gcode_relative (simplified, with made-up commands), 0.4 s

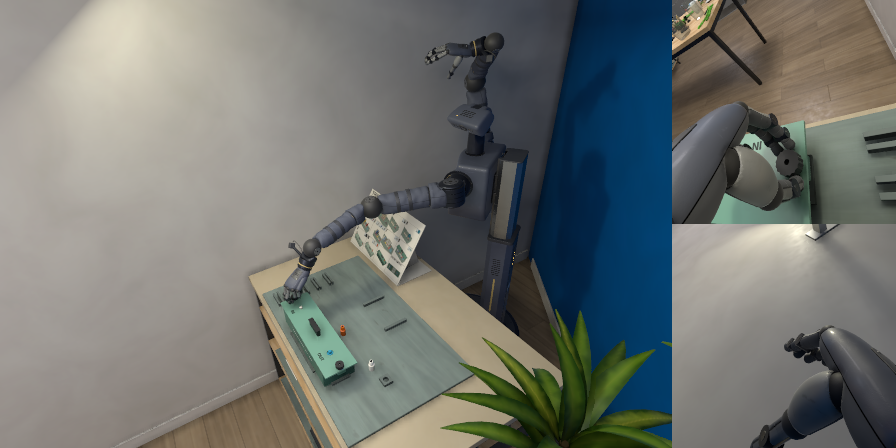R 222 9 825, 68 7 -73, 59 54 60, 96, tips 15 -12 123, 21 106 124, 4 106 125, -13 107 122, -28 104 102. L 505 786 110, 9 -2 -100, -16 -99 0, 30, tips 15 -24 125, 24 -69 126, 6 -69 126, -10 -40 62, -21 -39 58. Base. Camera -393 1673 1219, 50 -68 -53, -84 -54 -10

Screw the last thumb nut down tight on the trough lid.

T2 G91 G1 X-0.1 Y-0.5 Z-0.1 A-0.6 B-7.9 C31.6 S18.2
T2 M100 (thumb) 0.1 -6.0 0.0
T2 M100 (index) 0.0 6.1 0.0
T2 M100 (middle) 0.0 5.9 0.0
T2 M100 (ring) 0.0 0.0 4.3
